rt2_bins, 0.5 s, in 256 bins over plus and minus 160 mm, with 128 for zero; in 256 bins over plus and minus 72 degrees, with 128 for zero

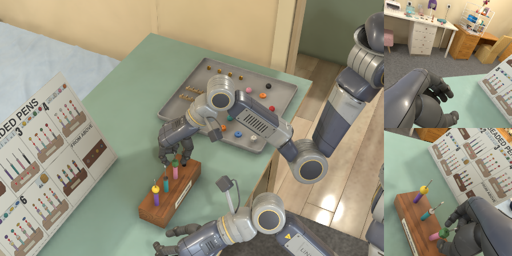R 545 -79 116, 1 -1 -100, 97 25 1, 14, tips 16 26 124, 15 68 126, 6 42 71, -10 42 63, -22 40 56. L 526 191 160, 73 -37 -57, -45 -89 0, 25, tips 15 -27 124, 21 -66 125, 4 -67 125, -12 -67 122, -27 -69 109. Base. Camera 393 808 1111, 9 -71 -70, -99 -12 0

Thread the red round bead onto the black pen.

0 123 121 180 128 128 129 217 128 128 128 128 128 128 128 129 129 128 127 129 128 128 128 128 128 128 128 128 128 189 128 128 128 128 128 128 128 128 128 128 128 128 128 128 128 128 128 128
